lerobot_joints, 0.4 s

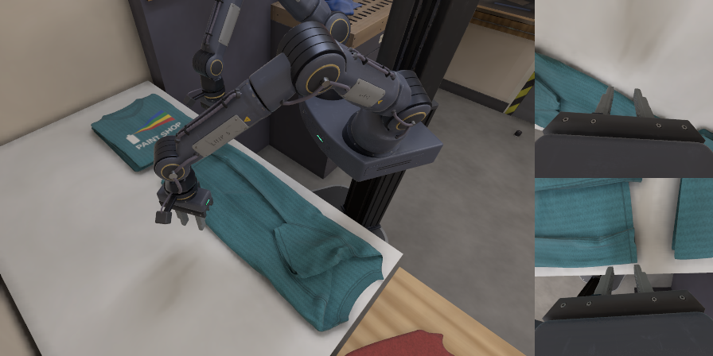R joints -9 47 0 102 -23 39 0, 455 -110 88, -5 8 -100, 48 -87 -10, 36. L joints 0 56 -8 67 -16 57 -121, 602 244 107, 0 0 -100, 81 -58 0, 36. Torso joints 571. Base. Camera 560 704 756, -20 -63 -75, -95 31 0
{"right_j1.pos": -9.0, "right_j2.pos": 46.8, "right_j3.pos": 0.0, "right_j4.pos": 101.9, "right_j5.pos": -23.4, "right_j6.pos": 39.1, "right_j7.pos": -0.2, "right_grip.pos": 33, "left_j1.pos": -0.4, "left_j2.pos": 55.8, "left_j3.pos": -7.9, "left_j4.pos": 67.1, "left_j5.pos": -16.2, "left_j6.pos": 57.0, "left_j7.pos": -120.5, "left_grip.pos": 32, "t1.pos": 571.3, "forward.pos": 0.0, "left.pos": 0.0, "turn_left.pos": 0.0}

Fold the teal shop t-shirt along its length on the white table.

{"right_j1.pos": -11.2, "right_j2.pos": 49.2, "right_j3.pos": 1.3, "right_j4.pos": 98.9, "right_j5.pos": -24.1, "right_j6.pos": 40.5, "right_j7.pos": -1.3, "right_grip.pos": 33, "left_j1.pos": -0.4, "left_j2.pos": 55.7, "left_j3.pos": -7.9, "left_j4.pos": 67.2, "left_j5.pos": -16.2, "left_j6.pos": 57.0, "left_j7.pos": -120.5, "left_grip.pos": 32, "t1.pos": 571.4, "forward.pos": 0.5, "left.pos": 9.7, "turn_left.pos": -4.3}
